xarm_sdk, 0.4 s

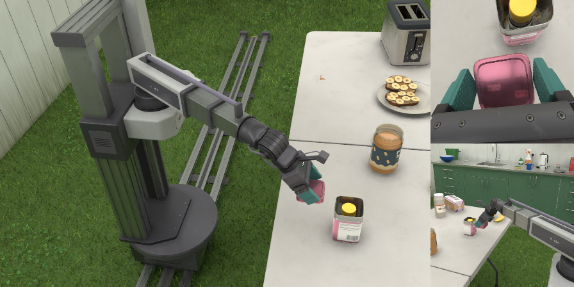R 645 -333 868, 61 -1 -79, -1 -100 0, 81. Camera 669 -1218 1764, -25 73 -63, 97 24 -10
arm.set_servo_cartesian([644.6, -333.0, 868.3, 179.7, -37.4, -0.2])
arm.set_gripper_position(730)

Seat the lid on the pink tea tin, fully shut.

arm.set_servo_cartesian([680.6, -346.5, 897.6, 178.3, -50.9, 0.0])
arm.set_gripper_position(640)
